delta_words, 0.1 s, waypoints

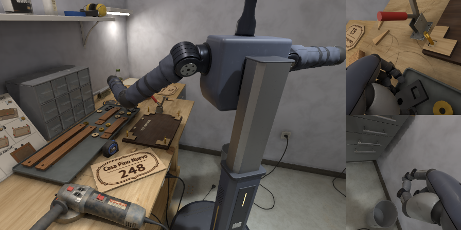R 574 449 1295, 0 100 0, -46 0 89, 0, tips 33 78 94, 29 109 122, 5 40 64, -10 38 59, -22 37 54. L -254 537 1172, 0 100 0, -73 0 -68, 30, tips 15 -16 124, 15 -78 125, 6 -43 75, -10 -40 66, -21 -39 59. Base. Camera 586, 2 45 90, 100 -4 0

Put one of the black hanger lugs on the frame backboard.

R right 1 up 1t500500500i500500500r500500500l500501500 L down 10 tipaway 0 close 1t500500500i500501500m500500499r500500501l500500500 B500500500
